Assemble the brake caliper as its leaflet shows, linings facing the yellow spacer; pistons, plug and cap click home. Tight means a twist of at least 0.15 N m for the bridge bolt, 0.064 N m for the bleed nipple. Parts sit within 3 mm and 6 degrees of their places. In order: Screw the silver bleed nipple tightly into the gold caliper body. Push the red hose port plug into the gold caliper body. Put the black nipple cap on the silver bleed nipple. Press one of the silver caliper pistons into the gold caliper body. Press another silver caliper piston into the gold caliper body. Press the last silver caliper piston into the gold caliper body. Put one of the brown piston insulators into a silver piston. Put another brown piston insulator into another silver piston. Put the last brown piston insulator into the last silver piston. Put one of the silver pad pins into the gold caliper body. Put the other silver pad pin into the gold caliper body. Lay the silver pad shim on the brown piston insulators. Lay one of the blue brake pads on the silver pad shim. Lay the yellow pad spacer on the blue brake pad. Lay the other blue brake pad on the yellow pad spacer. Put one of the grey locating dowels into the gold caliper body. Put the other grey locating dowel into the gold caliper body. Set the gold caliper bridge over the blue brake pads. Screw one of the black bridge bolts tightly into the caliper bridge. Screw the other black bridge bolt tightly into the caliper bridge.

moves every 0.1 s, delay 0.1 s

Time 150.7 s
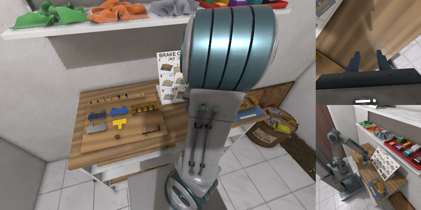C549 R544634353501600500591499459040e524521287 E485549

R446502486499483500500
R446502486500482500500
R446502486500482501500
R446502486500482501500
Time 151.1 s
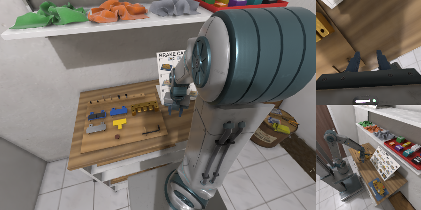C549 R522635347501600500599499483040e526520280 E485549

R446503485500482501500
R446503484500482500500
R446503484500483500500
R446503484499483501500
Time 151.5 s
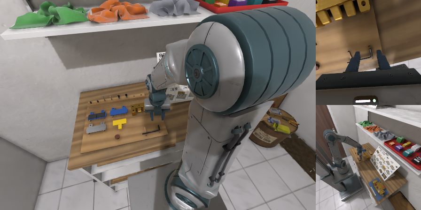C549 R499636341501600501600499509040e523520279 E485549

R447504483499482501500
R447504482500482501500
R448505481500482501500e473504499
R449506481500484501500e471505499
